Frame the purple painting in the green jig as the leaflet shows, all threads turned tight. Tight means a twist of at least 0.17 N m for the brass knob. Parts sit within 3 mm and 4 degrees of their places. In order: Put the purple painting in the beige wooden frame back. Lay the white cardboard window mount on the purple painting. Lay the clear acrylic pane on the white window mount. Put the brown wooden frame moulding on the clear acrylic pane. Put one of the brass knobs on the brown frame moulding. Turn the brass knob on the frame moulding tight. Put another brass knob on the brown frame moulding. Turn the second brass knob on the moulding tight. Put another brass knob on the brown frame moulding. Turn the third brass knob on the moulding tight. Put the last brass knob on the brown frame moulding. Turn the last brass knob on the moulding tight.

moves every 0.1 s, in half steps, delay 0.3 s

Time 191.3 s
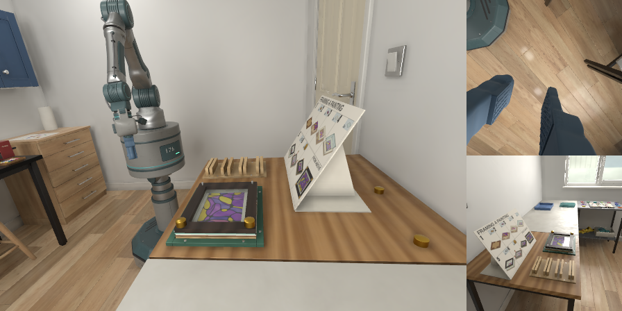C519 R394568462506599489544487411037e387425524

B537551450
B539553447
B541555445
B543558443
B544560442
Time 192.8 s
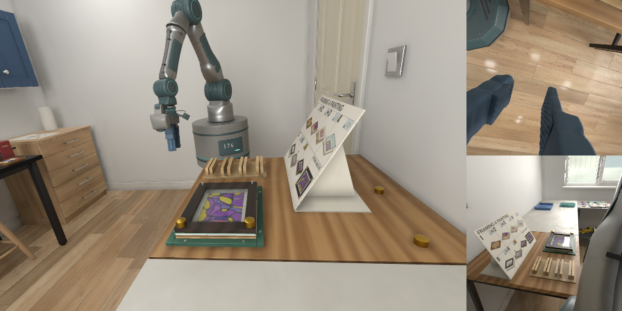C519 R432568479498599487486487402037e462425534

B540555446
B538552449
B536549452
B534547454
B532544457
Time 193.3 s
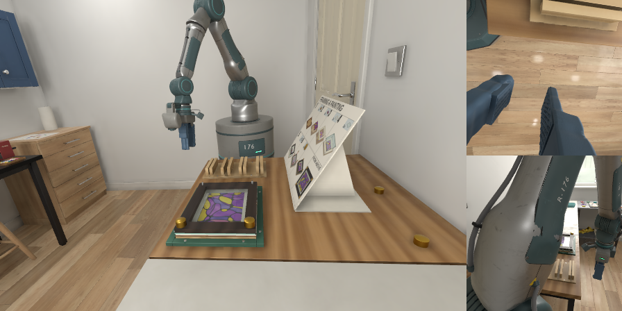C519 R447568480496599488466487407037e486425527

B529540461
B526536465
B523532469
B520528472
B517524476
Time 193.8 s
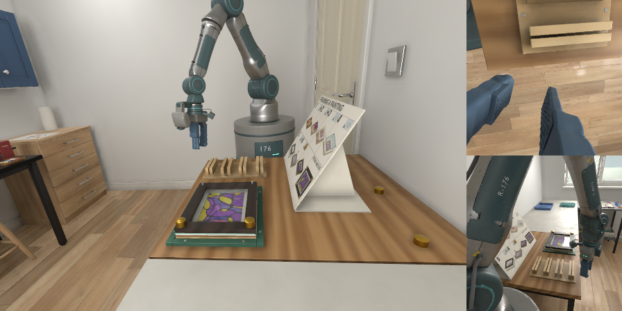C519 R458568478494599489452487413037e503425519

B514520481
B510515486
B507510490
B504506495
hold
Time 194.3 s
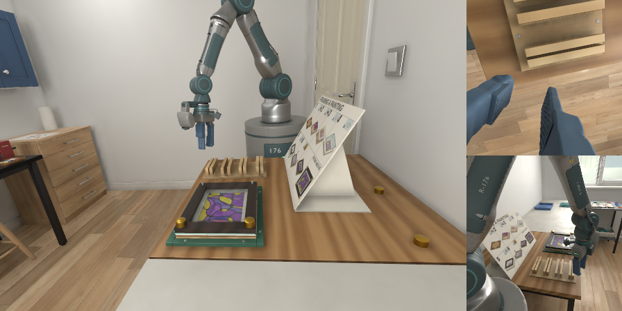C519 R463568476493599489445487418037e512425514

hold
hold
R512488492500492500500
R522478480500484500500
R539460460502470499500
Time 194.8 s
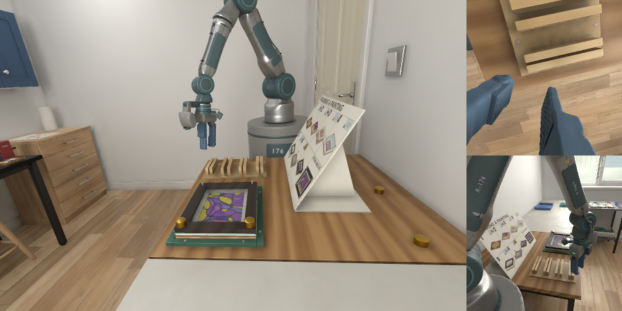C519 R464568476493599490444487418037e513425513

R555446443502454499500
R569432425501440502500
R580428415499432503500
R586426409497426505500
R590428410495422507500
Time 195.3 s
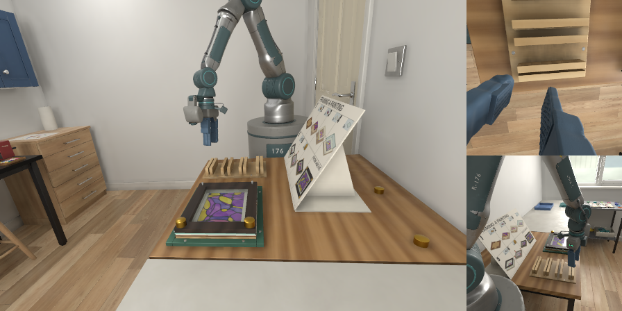C519 R473559466496599489467488406037e523421513

R591428411494420508500
R594430413495420509500
R599434416493420510500
R605438417492420512500
R609440422491420514500
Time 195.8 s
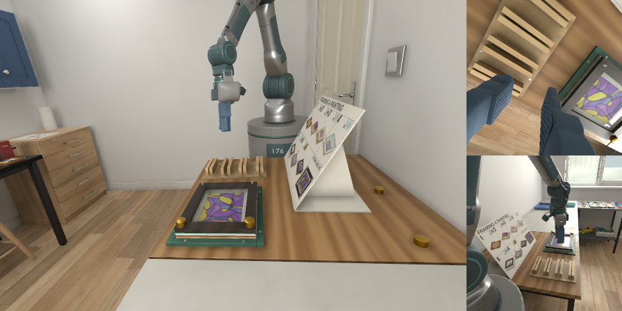C519 R495541443497599485534487407037e538416514

R612442428491420513500
R615446431491420514500
R617448435493420514500
R621454441491420515500
R622460447492420515500
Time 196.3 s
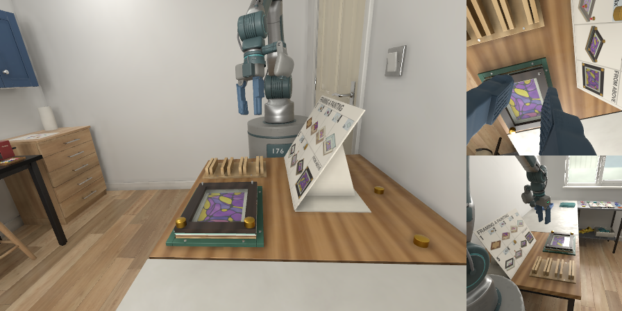C519 R522526422498597477588491454037e548415516

R625466453492418515500
R625472456491418516500
R626482459491420517500
R627492465491420518500
R626506469495420518500
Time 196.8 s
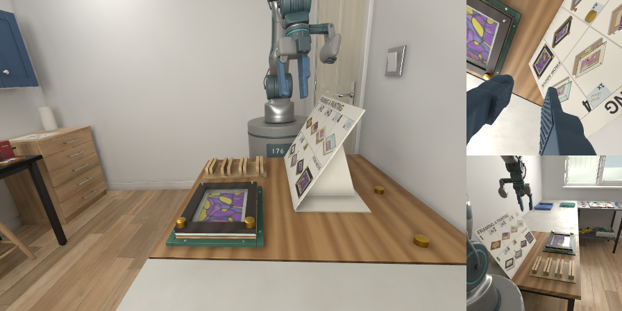C519 R553515408502596472597505525037e555415513

R622518473497420518500
R614542477500422520500
R604564481501424519500
R588590484506428517500
R568608489510434518500
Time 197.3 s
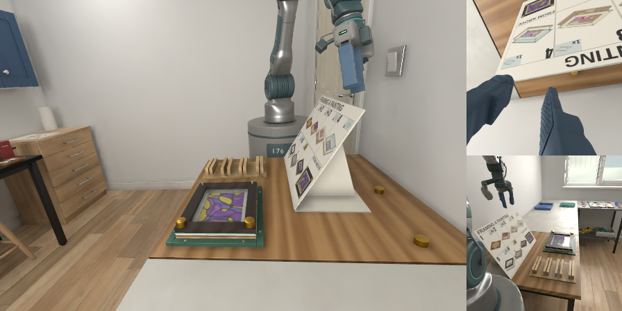C519 R585517399507595471554521581037e564419502

R542624497513444516500
R520634504515454513500
R498636512518464510500
R485632517519474510500
R477614519517482507500
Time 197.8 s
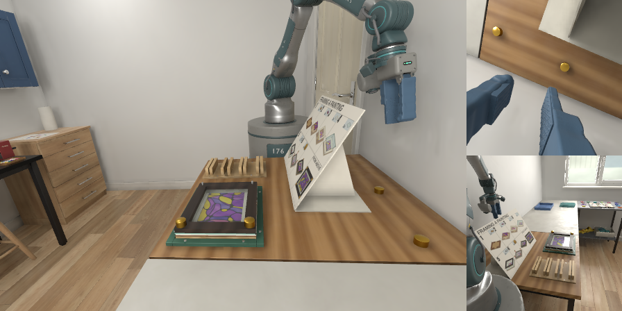C519 R604544396505599484497516599037e575433482

R479592516511488504500
R485560511506494501500
R492534508504498501500
R495512503
hold
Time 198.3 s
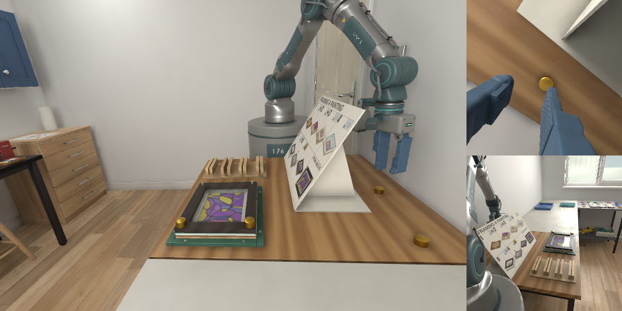C519 R600574400500600499477501597037e578447468

R500496502
hold
hold
hold
R496498501
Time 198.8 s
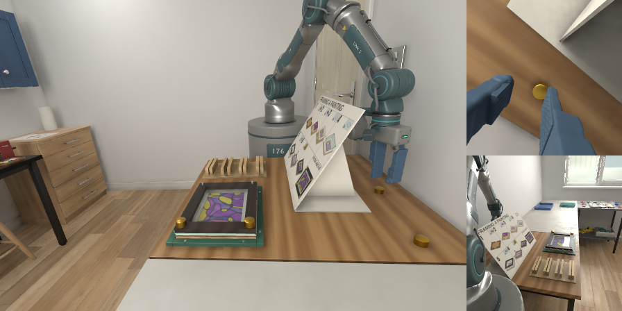C519 R600577400500600501476499597037e579448467

hold
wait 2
R500508508
R502520515
R505536520
R505542520
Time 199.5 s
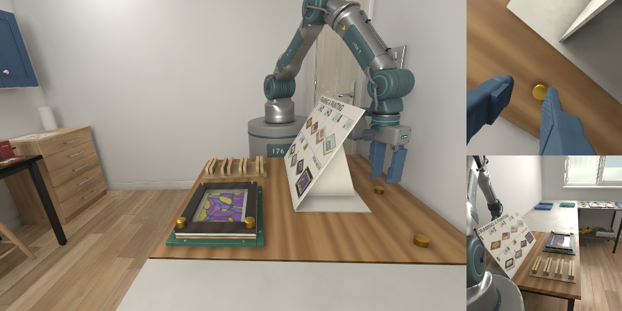C519 R599577400500600500476500597037e578448467

R503540513
R501530502
R500520498
R498512500
hold
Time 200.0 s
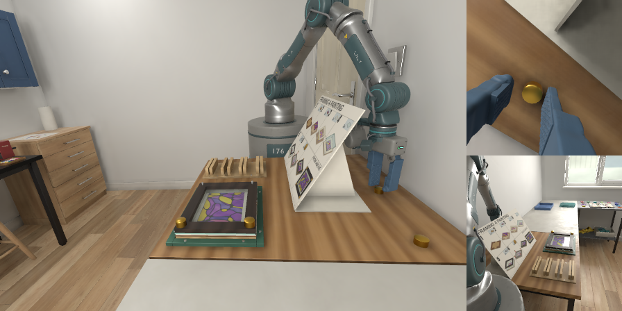C519 R601587404500600501476499597037e581452464

R498502501498500500492
hold
hold
hold
R498502501500500500471
